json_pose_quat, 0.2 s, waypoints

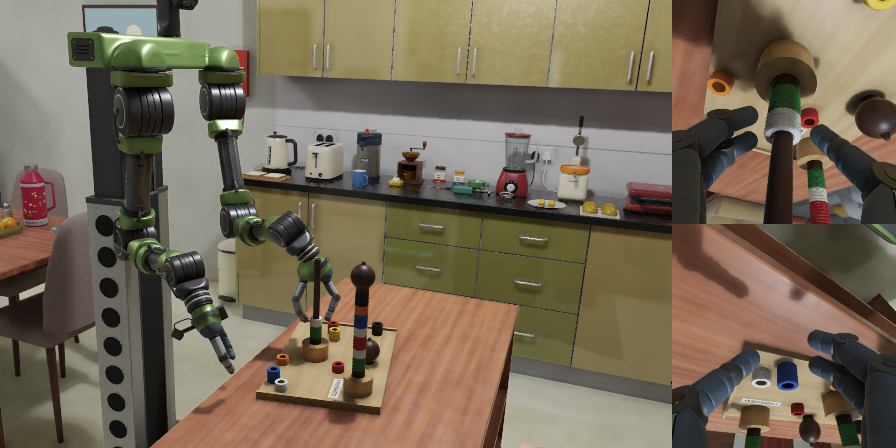R 370 -381 875, 34 20 -92, -52 85 0, 38, tips 0 -28 145, 12 27 147, -12 27 146. L 518 -171 924, 16 -36 -92, 91 42 0, 42, tips 0 30 146, 12 -29 147, -12 -29 147. Camera 922 -1560 1547, -24 94 -25, 97 26 3
{"right": {"position": [0.370, -0.381, 0.875], "rotation": [0.193, -0.268, 0.942, 0.053], "gripper": 0.038, "thumb": [0.000, -0.028, 0.145], "index": [0.012, 0.027, 0.147], "middle": [-0.012, 0.027, 0.146]}, "left": {"position": [0.518, -0.171, 0.924], "rotation": [0.169, 0.525, 0.827, -0.110], "gripper": 0.042, "thumb": [0.000, 0.030, 0.146], "index": [0.012, -0.029, 0.147], "middle": [-0.012, -0.029, 0.147]}}

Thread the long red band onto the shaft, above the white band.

{"right": {"position": [0.370, -0.381, 0.876], "thumb": [0.000, -0.028, 0.146], "middle": [-0.012, 0.027, 0.147]}, "left": {"position": [0.509, -0.148, 0.923], "rotation": [0.169, 0.546, 0.813, -0.111]}}
